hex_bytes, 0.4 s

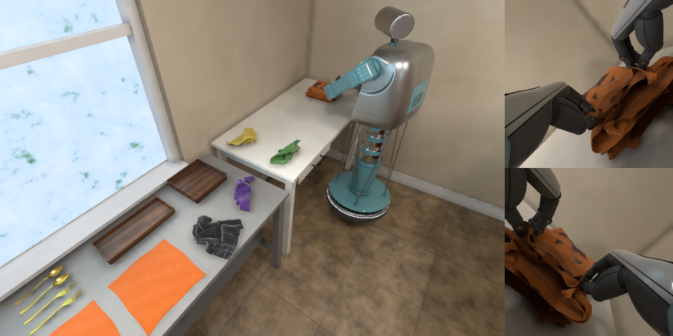R 643 889 2022, -36 90 23, -76 -43 48, 0, tips 15 50 121, 22 58 126, 4 47 121. L 557 887 1898, -29 90 32, 60 44 -67, 0, tips 16 -44 123, 22 -56 126, 3 -55 125. Base. Camera 1759, -3 65 76, 100 4 0

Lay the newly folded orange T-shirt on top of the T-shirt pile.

8067CA7FA800800800DD27D262D8B38119278817F78948388028317F8800800800DDA7D59D58B68116C287A7FB753842800800800
